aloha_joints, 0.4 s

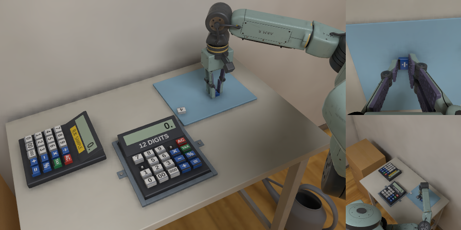R joints 47 98 -81 99 -81 98 -127, 735 30 851, 0 0 -100, 0 100 0, 21. Torso joints 568. Base. Camera -9 459 1510, 70 -26 -67, -38 -92 -4
[0.814, 1.712, -1.410, 1.724, -1.406, 1.709, -2.210, 0.17, 0.568, 0.000, 0.000, 0.000]

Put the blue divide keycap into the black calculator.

[0.812, 1.723, -1.399, 1.717, -1.394, 1.719, -2.211, 0.12, 0.568, 0.000, 0.000, 0.000]
